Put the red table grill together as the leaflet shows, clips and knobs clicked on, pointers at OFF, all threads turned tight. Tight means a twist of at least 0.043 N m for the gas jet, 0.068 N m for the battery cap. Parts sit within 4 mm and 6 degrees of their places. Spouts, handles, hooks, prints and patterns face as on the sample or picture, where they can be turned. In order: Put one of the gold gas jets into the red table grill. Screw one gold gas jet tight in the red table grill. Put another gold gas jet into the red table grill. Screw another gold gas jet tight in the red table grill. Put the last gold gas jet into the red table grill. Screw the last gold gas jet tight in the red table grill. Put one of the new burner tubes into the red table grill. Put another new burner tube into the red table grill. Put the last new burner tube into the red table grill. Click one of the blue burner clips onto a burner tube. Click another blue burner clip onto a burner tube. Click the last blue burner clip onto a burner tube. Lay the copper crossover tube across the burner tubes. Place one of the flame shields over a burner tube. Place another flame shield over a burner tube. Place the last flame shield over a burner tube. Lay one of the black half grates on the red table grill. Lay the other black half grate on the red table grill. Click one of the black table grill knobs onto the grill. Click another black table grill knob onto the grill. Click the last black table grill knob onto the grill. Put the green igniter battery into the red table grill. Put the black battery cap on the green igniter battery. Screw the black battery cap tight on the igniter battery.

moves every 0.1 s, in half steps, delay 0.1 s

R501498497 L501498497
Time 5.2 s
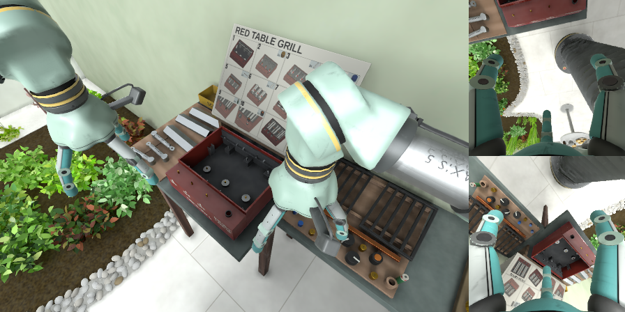C550 R519597296500600500408500540142t500418647i571541647m429541647e571552252 L438583318500600500592500460142t500582647i571459647m429459647e371542314

B502503498
B507510492
R497498499 L497498499 B513520484
B520530476
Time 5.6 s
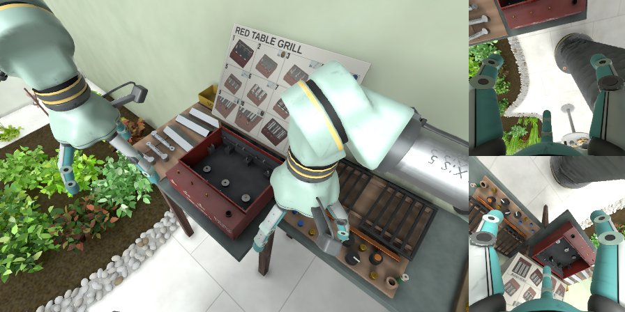C550 R520597298500600500409499542142t500418647i571541647m429541647e570552253 L440582321500600500591500458142t500582647i571459647m429459647e371542320

B526538470
B531545465
B535550461
B537552458
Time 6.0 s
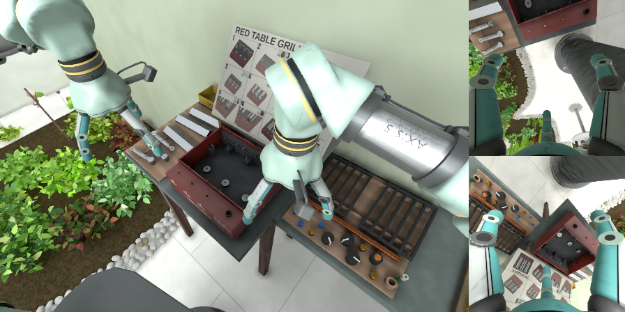C550 R516597311500600500414500551142t500418647i571541647m429541647e562552260 L438583343500600500586500449142t500582647i571459647m429459647e371542347

B538552457
B537552458
B535549460
B531545464
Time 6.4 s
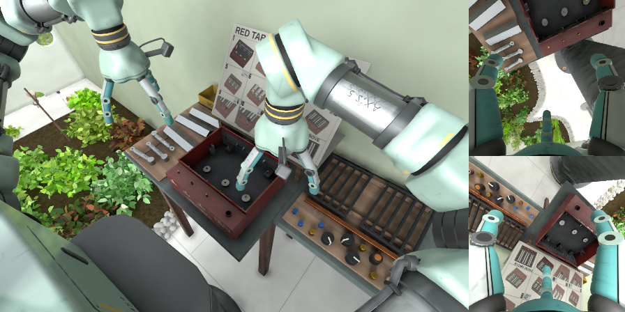C550 R515598326500600500421500562142t500418647i571541647m429541647e554552269 L442583368500600500579500439142t500582647i571459647m429459647e376542380

B526538469
B521530475
B515521483
B508512491
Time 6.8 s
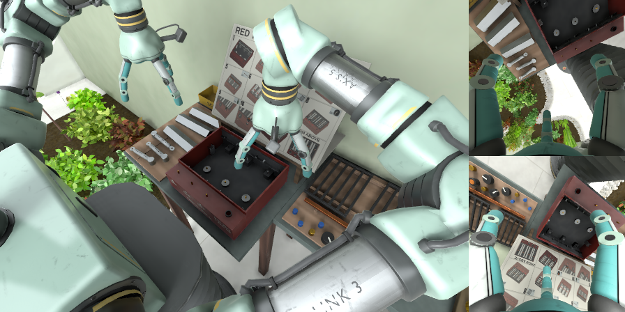C550 R515598335500600499426500567142t500418647i571541647m429541647e551552275 L446583382500600499574500433142t500582647i571459647m429459647e381542399

hold
hold
hold
hold
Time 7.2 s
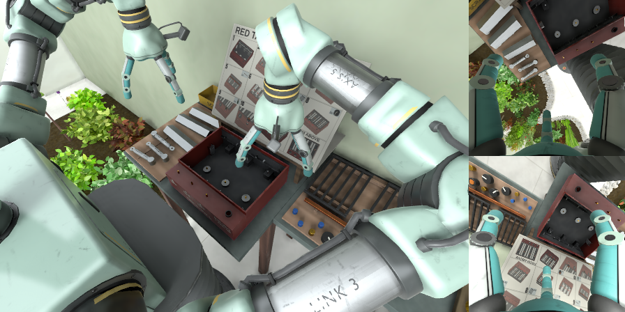C550 R516597334500600500427500568142t500418647i571541647m429541647e550552275 L447582381500600500574500432142t500582647i571459647m429459647e381542400

hold
R501504502500498500500t500504500i497498500m503498500 L497506503500498500500t500496500i496502500m504502500
R501506497500496500500t500512500i490494500m510494500 L494512500500496500500t500488500i489506500m511506500
R505512490500490500500i490494500m510494500 L487520498502488499500t500488500i490506500m510506500
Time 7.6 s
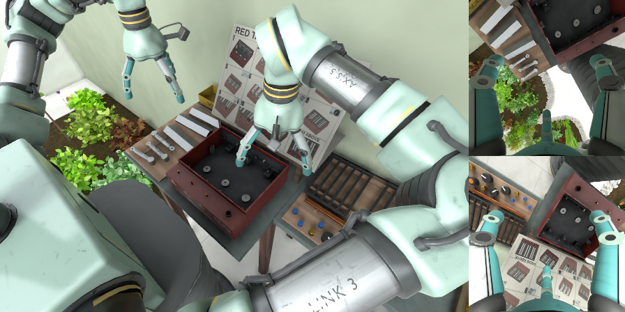C550 R516598336500600500425500567131t500427647i564537647m436537647e550553276 L446584383500600500575500434131t500574647i563463647m437463647e381543401

R508516487500484500500t500509499i491495499m509495499 L480526498502480499500t500490500i491506500m509506500
R514522485500476500500t500506500i491495500m509495500 L471534501501470497500t500494500i491506500m509506500
R518524485500468500500t500506500i490495500m510495500 L464542506501462497500t500495500i490505500m510505500
R518528485500464500500t500506500i490494500m510494500 L459550510503458497500t500495500i490505500m510505500
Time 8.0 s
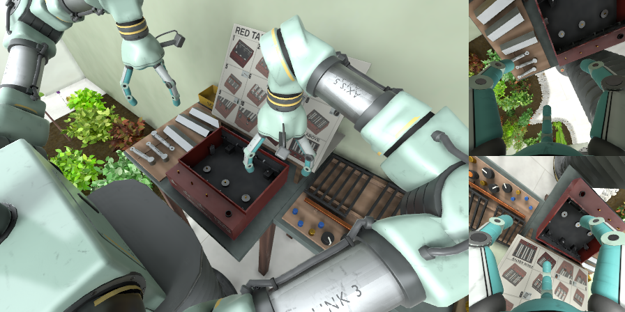C550 R518602333500600500418500557111t500434647i554531647m446531647e552555273 L442590383501600501584500446110t500565647i554469647m446469647e376548402

R518532485500464500500t500507500i490494500m510494500 L457554510503456497500t500494500i490505500m510505500
R519536483500464500500t500507500i490494500m510494500 L457558510501456497500t500492500i490506500m510506500
R519538483502464499500t500508500i490494500m510494500 L456560509501456497500t500492500i490506500m510506500
R521538482502464499500t500508500i490494500m510494500 L456564509501458497500t500491500i490506500m510506500
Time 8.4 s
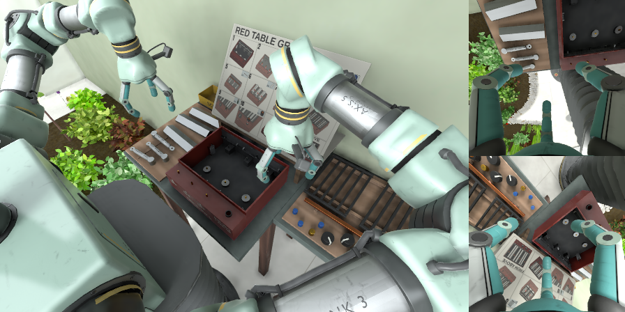C550 R522609331500600500406500534083t500445647i540523647m460523647e554558269 L433602386502600503597498474083t500555647i540477647m460477647e367557403

R520540485500464500500t500509500i490494500m510494500 L458564508503458497500t500492500i490506500m510506500
R520540485500464500500t500509500i489494500m511494500 L458566508501456497500t500492500i489506500m511506500
R520544485500464500500t500511500i489494500m511494500 L458568508501456497500t500489500i489506500m511506500
R519544483500464500500t500512500i489494500m511494500 L457570510501456497500t500488500i494504500m506504500
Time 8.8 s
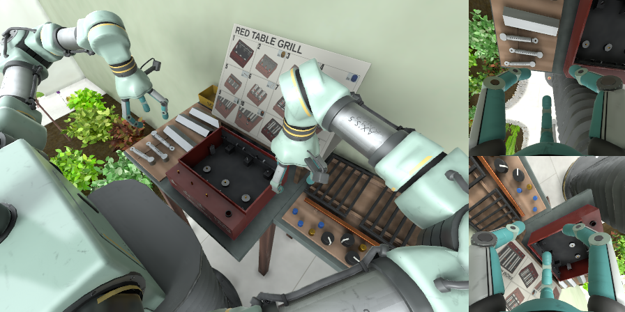C550 R525616329500600500401500515059t500455647i529517647m471517647e556562266 L427613388503600504600497498059t500545647i529483647m471483647e358565402

R519544483500464500500t500512500i489494500m511494500 L456570509501458497500t500488500i495503500m505503500
R519544483500464500500t500512500i493496500m507496500 L456568509501458496500t500487500i496502500m504502500
R522544484502464499500t500512500i495497500m505497500 L458568508502456495500t500496499i494504498m506504498
R522544484502464499500t500512500i496498500m504498500 L458568508502456495500t500486495i481511491m519511491
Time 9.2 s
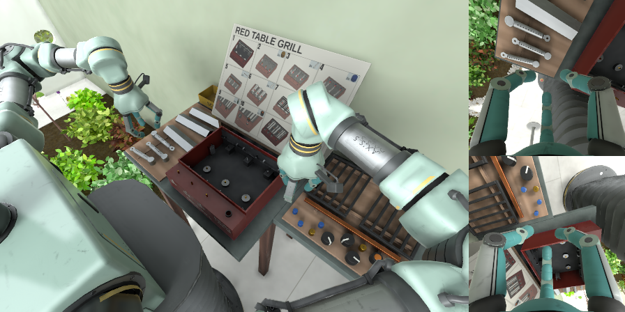C550 R529624326500600500400500492033t500471647i519511647m481511647e557566262 L419626390504600505597495524040t500531647i523486647m477486647e348573398

R519544483500464500500t500504499i494496498m506496498 L458566508501456496500t500495499i496503499m504503499
R519544483500464500500t500513494i481489490m519489490 L457564510501458496500t500487496i488507494m512507494
R519544483500464500500t500503499i497498498m503498498 L457564510501456496500t500503502i510494504m490494504
R519544483500464500500t500511496i489494494m511494494 L456562509501456496500
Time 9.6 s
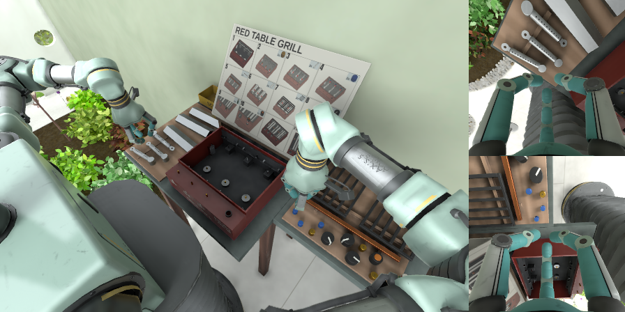C550 R533633324500600500405500470007t500483643i507504642m493504642e558569258 L412638392505600507587492549017t500521644i513493642m487493642e338578393

R520542485500464500500t500497503i509506505m491506505 L458558508501456496500t500506503
R520542485502464499500t500500501i501501501m499501501 L458552508502458493500
R522542484502464499500t500495503i509505504m491505504 L459548510500460494500
R522540484502464499500 L463542508501464496500
